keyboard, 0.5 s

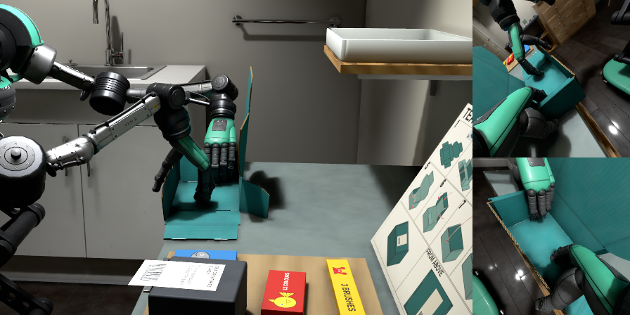R -122 411 1235, -35 94 0, 87 33 36, 82, tips 15 -1 124, 21 95 126, 4 95 125, -13 95 122, -27 95 107. L -52 427 1421, 0 100 1, 10 -1 99, 29, tips 15 -39 124, 21 -84 125, 4 -83 125, -13 -81 122, -28 -79 109. Base. Camera 1245, 0 26 97, 100 -1 0

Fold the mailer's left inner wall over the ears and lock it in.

R> z6 thumb 0 -2 0 L> a1 r1 s1 x25 thumb 2 -19 -12 index 0 12 -3 middle 1 7 -2 ring 0 7 -1 little 0 3 0
